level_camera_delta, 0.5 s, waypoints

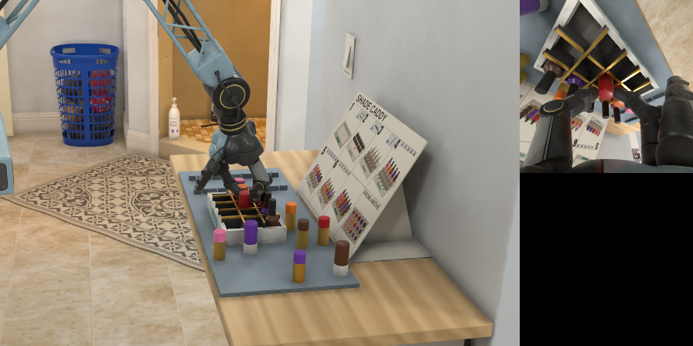R -10 646 1646, 16 94 31, -82 -5 57, 24, tips 0 -25 176, 30 108 170, 0 22 178, -30 106 171. Camera 738, 1 34 94, 100 -4 0

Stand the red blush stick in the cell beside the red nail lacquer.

R500501500500500500506t500497500i500502499m500504500r500500500
